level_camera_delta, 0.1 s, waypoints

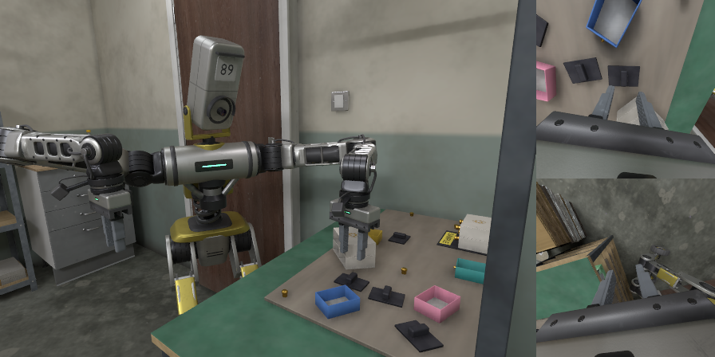R -346 275 647, 0 100 0, -73 0 68, 36. L 194 343 711, 0 100 4, -62 -3 78, 39. Base. Camera 434, -1 21 98, 100 3 0

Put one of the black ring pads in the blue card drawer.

R500504500500500500500 L499523493496477499500 B500500500
